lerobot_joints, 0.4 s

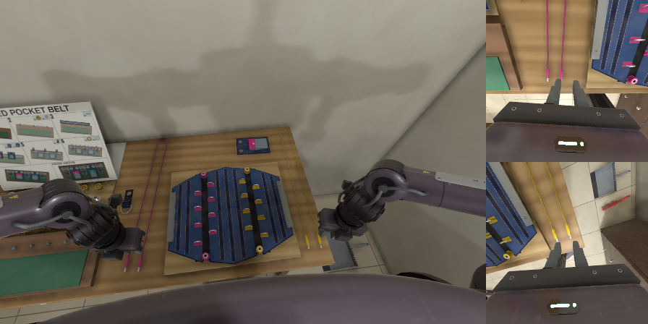R joints 51 77 -88 123 -61 -23 143, 290 -283 934, -2 6 -100, -25 -97 -6, 23. L joints 87 70 -124 123 -58 -20 133, 308 281 945, 0 0 -100, -9 -100 0, 23. Torso joints 891. Base. Camera 126 -8 1591, 57 -7 -82, -12 -99 0
{"right_j1.pos": 51.1, "right_j2.pos": 77.1, "right_j3.pos": -88.2, "right_j4.pos": 122.8, "right_j5.pos": -60.6, "right_j6.pos": -22.7, "right_j7.pos": 142.8, "right_grip.pos": 21, "left_j1.pos": 86.6, "left_j2.pos": 69.9, "left_j3.pos": -124.2, "left_j4.pos": 123.3, "left_j5.pos": -57.9, "left_j6.pos": -20.5, "left_j7.pos": 132.8, "left_grip.pos": 21, "t1.pos": 891.3, "forward.pos": 0.0, "left.pos": 0.0, "turn_left.pos": 0.0}

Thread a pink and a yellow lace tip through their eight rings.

{"right_j1.pos": 61.3, "right_j2.pos": 71.8, "right_j3.pos": -96.8, "right_j4.pos": 122.7, "right_j5.pos": -63.6, "right_j6.pos": -23.8, "right_j7.pos": 142.5, "right_grip.pos": 21, "left_j1.pos": 86.6, "left_j2.pos": 69.9, "left_j3.pos": -124.3, "left_j4.pos": 123.3, "left_j5.pos": -57.9, "left_j6.pos": -20.5, "left_j7.pos": 132.8, "left_grip.pos": 21, "t1.pos": 891.2, "forward.pos": 0.1, "left.pos": -0.1, "turn_left.pos": 0.0}
